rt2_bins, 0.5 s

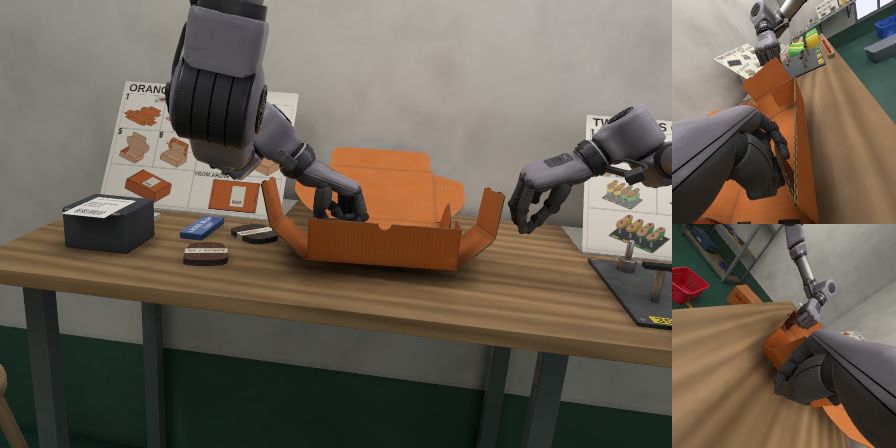R 337 -200 98, 18 19 -97, -3 98 19, 0, tips 15 43 124, 21 54 125, 5 50 125, -12 41 60, -27 38 54. L 338 114 63, -8 -16 -98, -26 96 -14, 0, tips 8 -45 107, 21 -50 109, 5 -43 74, -11 -40 65, -27 -38 59. Base. Camera -601 171 371, 96 -4 -29, -3 -100 6

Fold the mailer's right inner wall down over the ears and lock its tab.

0 170 156 176 108 124 74 201 128 113 129 129 139 129 128 142 128 128 127 132 128 128 131 166 128 132 154 113 80 221 130 139 128 129 119 128 128 128 128 128 128 128 128 128 128 128 128 128
